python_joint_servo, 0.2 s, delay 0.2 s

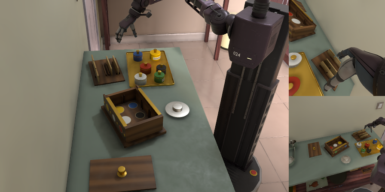R joints 58 118 -62 104 97 -49 10, 321 -544 204, 0 0 -100, 95 -31 0, 81, tips 13 -11 103, 20 89 104, 5 90 105, -9 33 56, -18 32 50. Torso joints 749. Base. Camera 1314 406 914, -60 -50 -62, -65 76 1
arm.servo_j([1.016, 2.055, -1.078, 1.815, 1.701, -0.864, 0.174])
arm.gripper.move(0.081)
arm.move_thumb(0.013, -0.011, 0.103)
arm.move_index(0.020, 0.089, 0.104)
arm.move_middle(0.005, 0.090, 0.105)
arm.move_ring(-0.009, 0.033, 0.056)
arm.move_little(-0.018, 0.032, 0.050)
torso.move(0.749)
base.move(0.000, 0.000, 0.000)

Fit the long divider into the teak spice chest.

arm.servo_j([0.982, 1.995, -1.057, 1.752, 1.655, -0.871, 0.205])
arm.gripper.move(0.059)
arm.move_thumb(0.013, 0.005, 0.105)
arm.move_index(0.020, 0.074, 0.105)
arm.move_middle(0.005, 0.076, 0.105)
arm.move_ring(-0.009, 0.033, 0.055)
arm.move_little(-0.018, 0.032, 0.051)
